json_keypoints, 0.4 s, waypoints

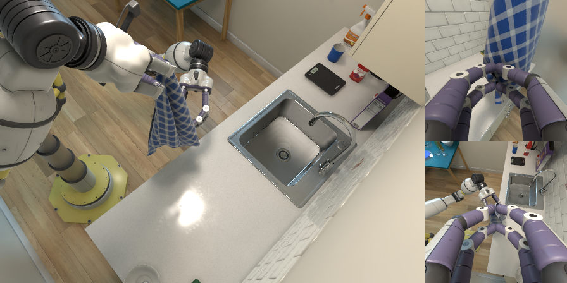R 721 20 1610, 21 58 -79, 94 -34 0, 0, tips 30 -12 235, 29 12 236, -29 9 235, -29 -9 235. L 775 159 1172, 17 -94 -31, -98 -18 0, 0, tips 29 8 234, 29 -10 235, -29 -13 232, -29 11 232. Camera 961 -421 2160, -6 47 -88, 96 28 8
{"right": {"points": [695.1, -49.3, 1703.8, 711.1, 23.9, 1609.5, 729.9, 17.0, 1609.5], "thumb": [29.8, -12.1, 235.2], "index": [29.5, 11.7, 235.7], "middle": [-29.5, 8.8, 234.8], "ring": [-29.5, -9.3, 234.8]}, "left": {"points": [754.4, 271.2, 1209.4, 764.7, 157.1, 1172.1, 784.4, 160.7, 1172.1], "thumb": [29.5, 8.2, 234.1], "index": [29.5, -10.0, 234.7], "middle": [-29.5, -12.8, 232.5], "ring": [-29.5, 11.0, 232.1]}}

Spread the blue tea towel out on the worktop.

{"right": {"points": [695.1, -49.3, 1704.0, 711.0, 24.0, 1609.8, 730.0, 17.0, 1609.8], "thumb": [29.5, 27.6, 212.3], "index": [29.5, -45.0, 198.9], "middle": [-29.5, -44.8, 199.0], "ring": [-29.5, 44.2, 199.2]}, "left": {"points": [754.4, 271.3, 1209.5, 749.8, 154.6, 1172.1, 799.2, 163.4, 1172.2], "thumb": [29.5, 28.2, 234.6], "index": [29.5, -27.9, 235.0], "middle": [-29.5, -31.2, 234.7], "ring": [-29.5, 31.7, 234.2]}}
